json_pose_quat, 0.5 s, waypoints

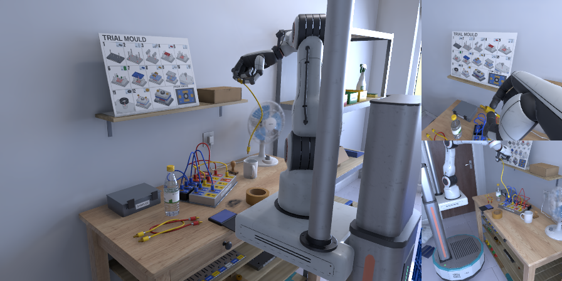R 501 -258 543, 10 58 -81, 98 6 16, 0, tips 24 51 155, 26 80 157, 9 64 89, -15 62 79, -32 60 71. Base. Camera -327 839 641, 65 -71 -25, -74 -68 0
{"arm": {"position": [0.501, -0.258, 0.543], "rotation": [0.164, -0.633, -0.710, -0.261], "gripper": 0.000, "thumb": [0.024, 0.051, 0.155], "index": [0.026, 0.080, 0.157], "middle": [0.009, 0.064, 0.089], "ring": [-0.015, 0.062, 0.079], "little": [-0.032, 0.060, 0.071]}, "base": [0.000, 0.000, 0.000]}

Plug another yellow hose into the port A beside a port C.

{"arm": {"position": [0.501, -0.256, 0.544], "rotation": [0.162, -0.634, -0.710, -0.260], "thumb": [0.026, 0.066, 0.148], "index": [0.029, 0.065, 0.148], "middle": [0.009, 0.064, 0.088], "ring": [-0.014, 0.062, 0.078]}, "base": [0.001, 0.001, 0.000]}
